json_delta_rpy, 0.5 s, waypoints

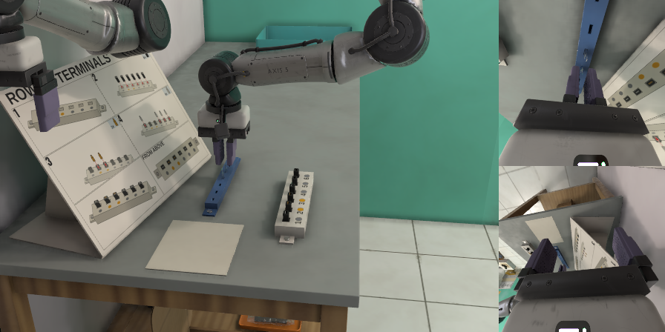R 507 -246 265, 0 0 -100, 0 -100 0, 94. L 128 -45 50, 0 0 -100, 0 -100 0, 12. Camera 1155 193 519, -89 -16 -42, -17 99 -2

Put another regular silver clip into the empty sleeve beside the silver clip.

{"right": {"position": {"x": 0.0, "y": 0.1, "z": 0.0}}, "left": {"position": {"x": 0.1, "y": 0.2, "z": -15.9}, "rotation": {"roll": 0.0, "pitch": 0.0, "yaw": 0.1}}}
